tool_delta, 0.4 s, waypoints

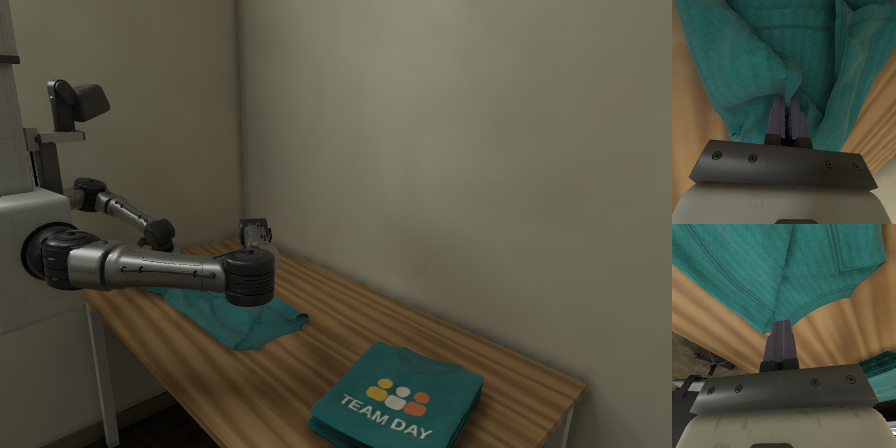R -213 558 1169, 0 100 0, 95 0 31, 0. L -563 639 1455, -2 95 31, 63 -23 75, 4. Base. Camera 690, 1 29 96, 100 -3 0

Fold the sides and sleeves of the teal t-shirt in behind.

R500500500500500500501 L501470467504501500501 B500500500
